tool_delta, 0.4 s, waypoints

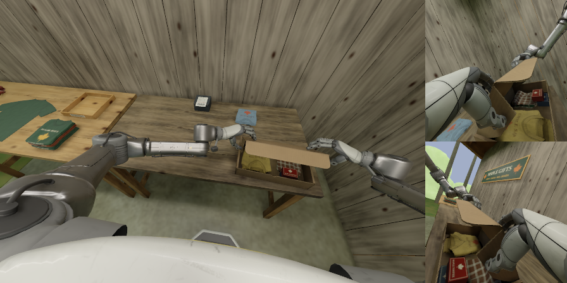R 473 557 356, -58 78 24, -51 -58 64, 71, tips 11 6 134, 25 96 135, 6 92 135, -12 92 132. L 166 555 428, 63 78 -4, -74 58 -35, 65, tips 12 -11 134, 25 -93 135, 6 -92 135, -11 -92 132. Base. Head 9 52. Camera 735, 0 79 62, 100 0 0

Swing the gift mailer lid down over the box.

R503492507496500495477t501510500i500494500m500496500r500496500 L503508507503500504499t500501501i500502500m500500500 B500500500
